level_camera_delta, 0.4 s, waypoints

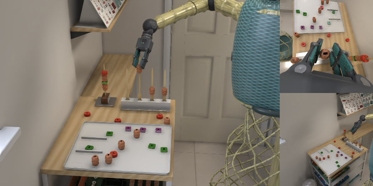R -9 771 1995, -28 79 -55, -89 0 45, 32. Base. Camera 1049, 0 43 90, 100 0 0

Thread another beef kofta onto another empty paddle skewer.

R500575503500500500490 B500500500
